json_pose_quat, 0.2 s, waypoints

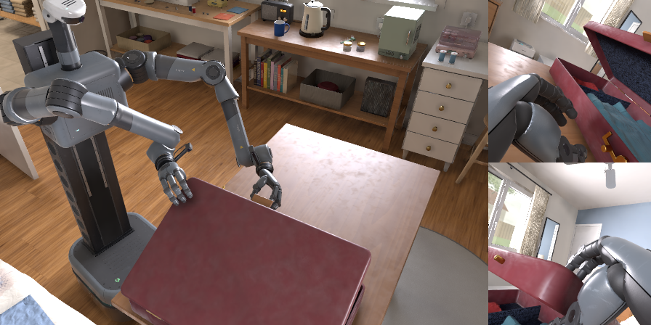R 626 -11 236, 82 -11 -56, 42 -54 73, 67, tips 17 5 124, 27 88 125, 6 88 124, -16 89 121. L 698 230 83, 18 -92 -35, -98 -16 -9, 36, tips 17 -21 123, 26 -73 124, 6 -73 124, -15 -73 121. Base. Camera 1357 -538 1054, -54 57 -62, 73 68 -2
{"right": {"position": [0.626, -0.011, 0.236], "rotation": [0.264, 0.788, 0.398, 0.389], "gripper": 0.067, "thumb": [0.017, 0.005, 0.124], "index": [0.027, 0.088, 0.125], "middle": [0.006, 0.088, 0.124], "ring": [-0.016, 0.089, 0.121]}, "left": {"position": [0.698, 0.230, 0.083], "rotation": [0.343, 0.608, -0.551, 0.458], "gripper": 0.036, "thumb": [0.017, -0.021, 0.123], "index": [0.026, -0.073, 0.124], "middle": [0.006, -0.073, 0.124], "ring": [-0.015, -0.073, 0.121]}, "base": [0.000, 0.000, 0.000]}

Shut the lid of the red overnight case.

{"right": {"position": [0.624, 0.000, 0.211], "rotation": [0.292, 0.777, 0.409, 0.380], "gripper": 0.066, "thumb": [0.017, 0.005, 0.123], "ring": [-0.017, 0.088, 0.121]}, "left": {"position": [0.698, 0.229, 0.083], "gripper": 0.035, "thumb": [0.017, -0.021, 0.124]}}
